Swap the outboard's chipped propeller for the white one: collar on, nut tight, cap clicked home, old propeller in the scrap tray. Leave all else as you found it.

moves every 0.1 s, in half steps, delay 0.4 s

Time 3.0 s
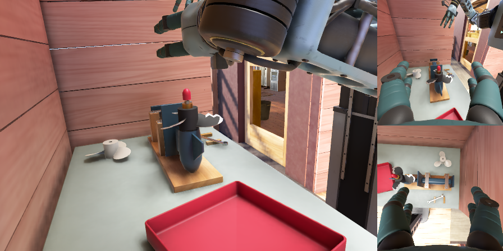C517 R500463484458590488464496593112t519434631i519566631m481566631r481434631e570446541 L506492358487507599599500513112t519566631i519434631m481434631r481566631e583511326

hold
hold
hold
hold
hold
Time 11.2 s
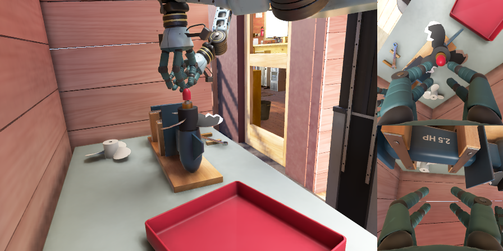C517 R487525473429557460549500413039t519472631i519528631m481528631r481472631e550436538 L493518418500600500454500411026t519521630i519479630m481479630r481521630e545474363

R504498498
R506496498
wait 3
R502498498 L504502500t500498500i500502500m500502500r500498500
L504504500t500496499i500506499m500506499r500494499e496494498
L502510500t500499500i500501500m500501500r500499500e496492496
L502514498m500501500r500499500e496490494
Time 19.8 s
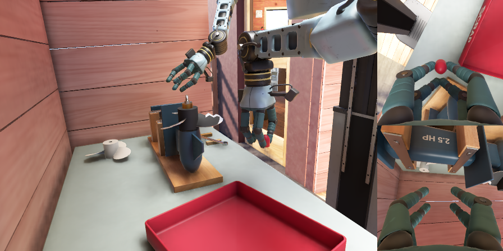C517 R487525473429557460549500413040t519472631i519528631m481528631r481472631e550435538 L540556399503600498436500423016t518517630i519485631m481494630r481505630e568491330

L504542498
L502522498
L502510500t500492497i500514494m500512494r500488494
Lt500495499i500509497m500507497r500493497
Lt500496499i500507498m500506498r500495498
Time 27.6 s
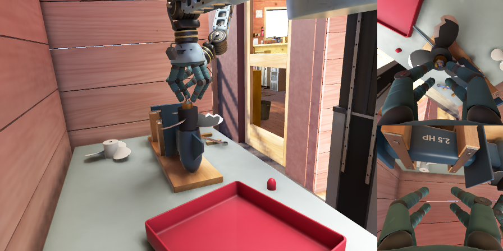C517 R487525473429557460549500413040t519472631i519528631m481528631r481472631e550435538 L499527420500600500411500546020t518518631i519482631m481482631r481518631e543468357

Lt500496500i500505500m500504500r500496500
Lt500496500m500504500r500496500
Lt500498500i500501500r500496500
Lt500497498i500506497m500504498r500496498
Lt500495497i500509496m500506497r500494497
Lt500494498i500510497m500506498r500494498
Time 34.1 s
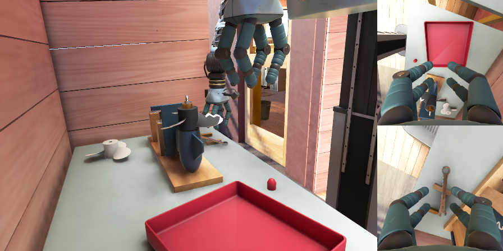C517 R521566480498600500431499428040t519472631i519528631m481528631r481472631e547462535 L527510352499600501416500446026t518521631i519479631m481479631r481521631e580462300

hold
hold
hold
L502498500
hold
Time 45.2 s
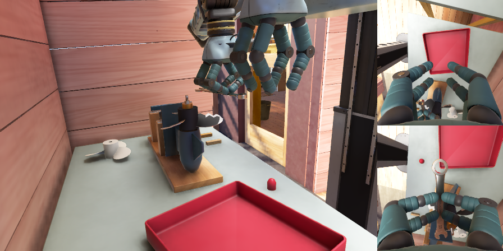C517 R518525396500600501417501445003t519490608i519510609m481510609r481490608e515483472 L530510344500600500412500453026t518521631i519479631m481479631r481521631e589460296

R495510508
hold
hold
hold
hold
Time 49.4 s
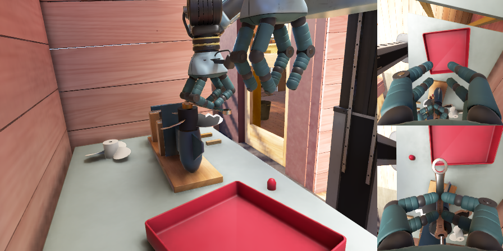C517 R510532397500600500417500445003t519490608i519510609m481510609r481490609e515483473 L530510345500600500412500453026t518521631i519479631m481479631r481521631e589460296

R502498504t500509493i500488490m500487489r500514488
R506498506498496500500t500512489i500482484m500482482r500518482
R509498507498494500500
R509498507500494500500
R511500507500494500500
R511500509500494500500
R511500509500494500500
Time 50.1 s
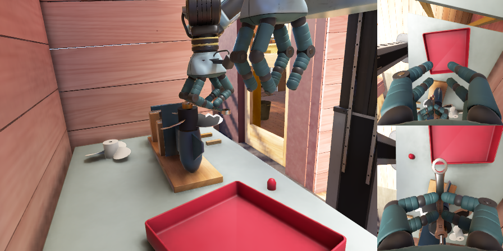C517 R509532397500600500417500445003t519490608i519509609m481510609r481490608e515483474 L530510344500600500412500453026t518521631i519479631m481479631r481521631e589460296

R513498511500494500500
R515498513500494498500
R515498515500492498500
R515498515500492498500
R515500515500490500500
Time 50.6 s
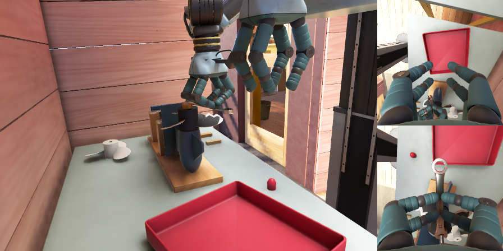C517 R510532398499600500420499441003t519490608i519509609m481510609r481490608e515483475 L530511344500600500412500453026t518521631i519479631m481479631r481521631e589460296

R515500515500490500500
R515500515500488500500
R515498517502488500500
R515498517502488498500
R515500517502488498500
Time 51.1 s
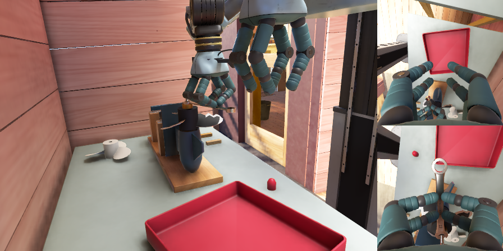C517 R511532399500600499423499436003t519491608i519510609m481510609r481490608e515483476 L530511344500600500412500453026t518521631i519479631m481479631r481521631e589460296

R515500517500488498500
R513500515500490500500t500505497i500483483m500482483r500518483
R511500515500490500500
R509500511500492500500
hold
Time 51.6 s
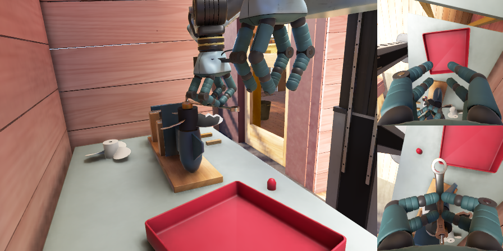C517 R513532400500600500429500430000t519496603i519509609m481510609r481490609e515483478 L530511344500600500412500453026t518521631i519479631m481479631r481521631e589460296

hold
R507500508
Rt500503498i500484484m500482484r500517484
Rt500499500i500488489m500486489r500514489
R502498504t500497502i500493493m500490493r500510493
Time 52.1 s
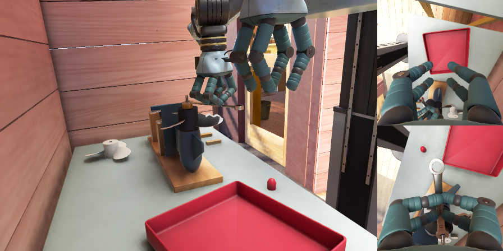C517 R514532402500600500434500425000t519498603i519508609m481510609r481490609e515482479 L530511344500600500412500453026t518521631i519479631m481479631r481521631e589460296

Rt500495503i500497496m500495496r500505496
Rt500494504i500501499m500498499r500502499
hold
Ri500500499
Rt500504498i500493495m500490493r500508495
R502500504500498500500t500509493i500486488m500484485r500513488
R505500508500494500500t500509493i500487489m500483485r500513489
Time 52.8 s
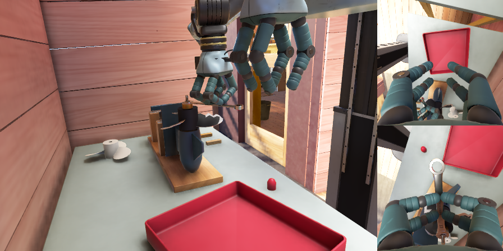C517 R514532402500600500434500425001t519492607i519509608m481510609r481490608e515482479 L530510345500600500412500453026t518521631i519479631m481479631r481521631e589460296

R509500513500488500500t500506496i500491494m500486488r500507495
R511498517500484502500t500503499i500497498m500491493r500502500
R511498519500484502500t500499501i500501501m500495497r500497503
R511498519500484502500t500497502i500504503m500498499r500494504
R509500517500484500500i500504502m500498498
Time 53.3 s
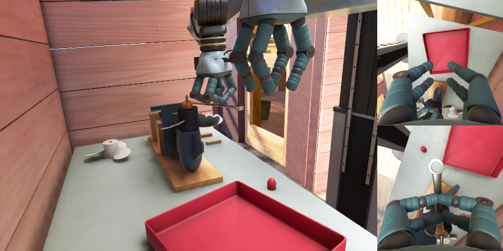C517 R514532402500600500436500423000t519494605i519504604m481508608r481498603e515482479 L530511344500600500412500453026t518521631i519479631m481479631r481521631e589460296

R509500517500482500500i500502501m500496497r500497502
R509500517500482500500t500504497i500495496m500489492r500504496
R509500517500482500500t500507495i500489492m500484487r500510492
R507500516500484500500t500507495i500489492m500487490r500510492
R507500514500484500500t500503498i500494496m500493495r500506496
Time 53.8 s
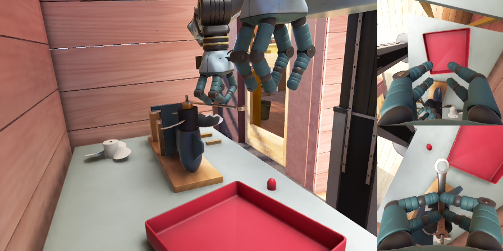C517 R516532404500600500445500416001t519491608i519508607m481512611r481493607e515482481 L530510344500600500412500453026t518521631i519479631m481479631r481521631e589460296

R505500514500484500500t500500501i500500499m500498498r500501499
R505500512500484500500t500497502i500505502m500503501r500497502
R505498514500482500500i500504502r500497502
R507498514500482500500r500498501
R505498514500482500500t500503498i500495497m500495496r500505497
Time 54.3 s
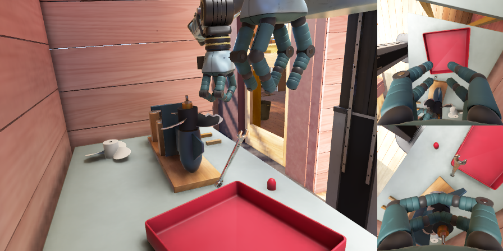C517 R517532407500600500456500410000t519493606i519504605m481505607r481495605e515481483 L530510345500600500412500453026t518521631i519479631m481479631r481521631e589460296

R505500514500484500500t500502501i500499502m500498501r500502502
R505500514500484500500i500499502m500498502
R505500516500484500500t500502502i500499503r500501502
R503498516500482500500t500501499i500498499m500498498r500502498
R503498516500482500500t500505496i500492494m500492493r500508493
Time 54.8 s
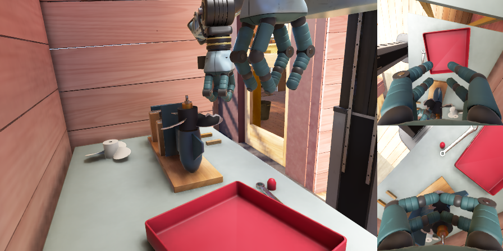C517 R518532409500600500467500406000t519492607i519506606m481507607r481493606e515480486 L530510345500600500412500453026t518521631i519479631m481479631r481521631e589460296

R503498514500484500500
R503500514500484500500t500501499i500498499m500498499r500502499
R503500514500484500500t500499500i500501500m500499500r500501500
R503500514500484500500m500500499r500500499
R503500514500482500500m500500499r500500499
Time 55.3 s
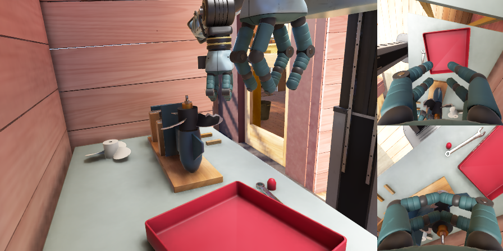C517 R518532412500600500479500402000t519494608i519505607m481506608r481494607e515479488 L530510345500600500412500453026t518521631i519479631m481479631r481521631e589460296

R503500514500482500500
R501498516500482500500t500503498i500496497m500496497r500504497
R501498516500484500500t500506495i500491493m500491493r500509493
R501498514500484500500t500508494i500489491m500489491r500511491
R501500514500484500500t500504498i500494496m500494496r500506496
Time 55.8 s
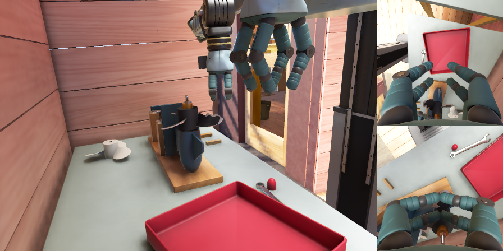C517 R519532414500600500490500400000t519492608i519506608m481507608r481493608e515478491 L530510345500600500412500453026t518521631i519479631m481479631r481521631e589460296

R501500514500484500500t500500501i500499500m500499500r500501500
Rt500498501i500502501m500502501r500498501
hold
hold
Rt500502498i500497497m500497497r500503497
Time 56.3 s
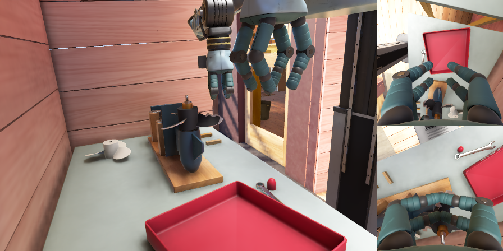C517 R519532417500600500502500400000t519494607i519505607m481506607r481495607e515477494 L530510345500600500412500453026t518521631i519479631m481479631r481521631e589460296

Rt500506496i500492494m500492493r500508493
Rt500508494i500489491m500489490r500511490
R503498512500500502500t500503497i500494495m500494494r500506495
R506498526500498504500t500490501i500508501m500508501r500492501 Lt500498500i500502500m500502500r500498500
R506498554499496510500t500482504i500522505m500522505r500478505 L499498512500502500500t500497499i500505499m500505499r500495499
R508498584495492514500t500479504i500524505m500524505r500476505 L492496525500504500500t500499500i500501500m500501500r500499500
R496498605493490521500m500517503 L480494552500508500500t500496499i500507498m500507498r500493498
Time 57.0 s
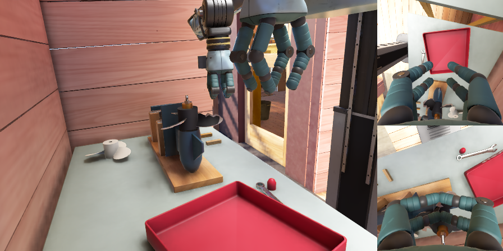C517 R519532418500600500505500400000t519494607i519505606m481506606r481495606e515477495 L530510345500600500412500453026t518521631i519479631m481479631r481521631e589460296

R478498614494488525500t500494501i500508501r500492501 L466494581500512500500t500500501i500500501m500500501r500500501
R452498612492488527500m500502500 L455496605500514500500t500497499i500506498m500506498r500494498
R432500607492486529500i500501500r500498500 L448498618500518500500t500500501i500498501m500498501r500502501
R419502602492486531500t500499500 L445502624500518502500
R417504602490484535500m500501500r500499500 L445504628500520502500
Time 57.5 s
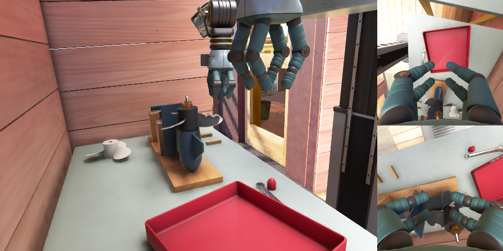C517 R519532429493600497509498400036t519474611i519526611m481526611r481474610e519473507 L529510348500600500411501455020t518519630i519482631m481482630r481518630e586461298

R429508601489484539500 L447510628500520502500
R447512600489482541500 L447512628500520502500
R473516596489482543500t500500499 L449518628500520502500
R496520588489480543500t500501500i500499500m500500501r500500501 L447522626502518502500
R530524578489480543500i500499500m500500501 L447528624502518502500
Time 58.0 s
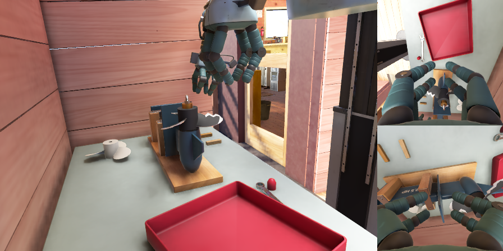C517 R505533450474596490519495402037t519473611i519527611m481526611r481474610e533460528 L518510370501600500406501466018t518518631i519483631m481483631r481517631e565466311

R559526570489480539500i500499500m500500501 L447532622502518502500
R576528555489480537500i500501500m500500499 L451534620502518502500
R577530539488482535500t500499500i500501500 L452536614500518504500
R553532512488482535500 L461532595500516504500
R521534488488482535500r500500499 L471526570502512504500
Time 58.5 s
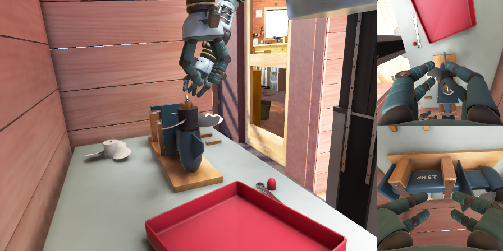C517 R498536469449583478532495405036t519474611i519526611m481526611r481474611e550446539 L507514396501600500402501479019t518518631i519483631m481482631r481518631e549468333

R496530474490482531500 L481516541
R486524471492486525500 L491508519502504502500
R488514477
R495506486 L502500500
hold
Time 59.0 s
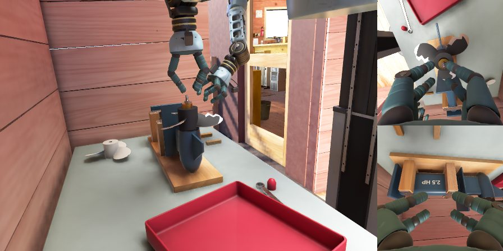C517 R509542477433566466544498410037t519473611i519526611m481526610r481474611e554445540 L498521418501600499400501490019t518518631i519483631m481482631r481518631e542467356

R502500498500500502500
hold
hold
hold
hold
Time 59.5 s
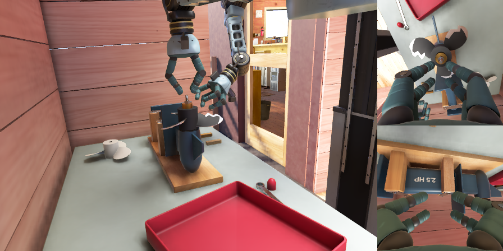C517 R507546473429558459550500413037t519473611i519526611m481526610r481474610e550451538 L497522420501600500400501492019t518518631i519483631m481482631r481518631e542467359

hold
R502496496 L504500498
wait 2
L504498498
R504498498
L504498498
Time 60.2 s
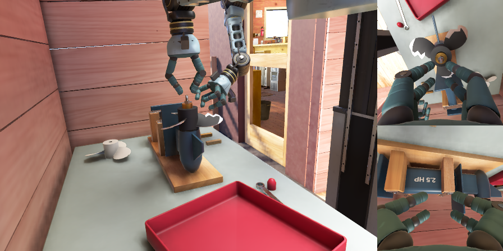C517 R507546473429557459550500413037t519473611i519526611m481526610r481474610e549452538 L497522421500600500400500492019t518518631i519483631m481482631r481518631e542467359

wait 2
L502502498500498500500
L502506498500494500500
L500514498500490500500
L500518498500488502500
L500522498500486502500
L500522498500486502500
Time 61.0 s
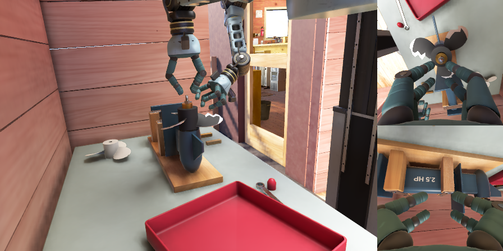C517 R507545472429557459550500413037t519473611i519526611m481526610r481474610e549452538 L497522420500600500400500492019t518518631i519483631m481482631r481518631e542467359

L500518498500488500500
L502514498500490500500
hold
hold
hold
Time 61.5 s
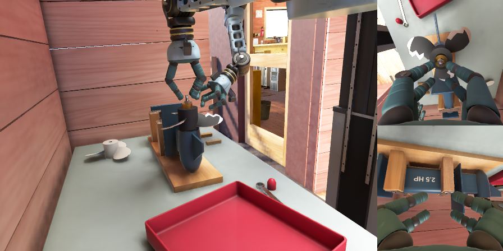C517 R507545472429557459550500413037t519473611i519526611m481526610r481474610e549452538 L496525420500600500401500485019t518518631i519483631m481482631r481518631e543469359

Lt500494500i500505500m500505500r500495500
hold
Lt500494500i500505500r500495500
Lt500500499i500505500m500505500r500495500
Lt500496498i500503499m500503499r500497499
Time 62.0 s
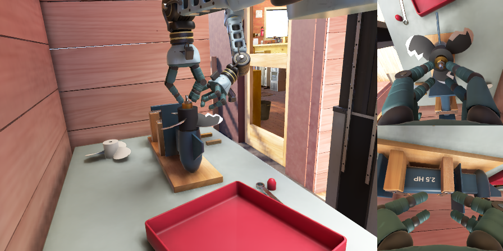C517 R507545472429557459550500413037t519473611i519526611m481526610r481474610e549452538 L496528420500600500402500479019t518518631i519483631m481482631r481518631e543470360

Lt500491496i500510496m500509496r500491496
Lt500486494i500516492m500515492r500485492
Li500516492m500514493r500486493
Lt500492497i500509496m500504498r500496498
L504504498t500497499i500503498m500500501r500500501
